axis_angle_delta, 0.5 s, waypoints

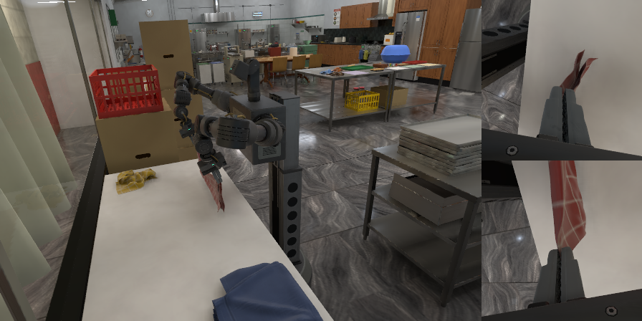R 331 -230 1004, -30 13 -95, 96 3 -29, 2. L 316 248 1002, -28 -17 -94, 96 3 -29, 2. Base. Camera 553 1417 1604, -26 -88 -40, -95 30 -5

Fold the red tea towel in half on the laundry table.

right position: 0.3 0.3 -1.7; rotation: 0.31 0.87 -0.39 0.6; gripper: 0.0
left position: 0.2 0.5 -1.6; rotation: -0.40 0.90 -0.16 0.7; gripper: 0.2
base: -0.1 0.0 0.0
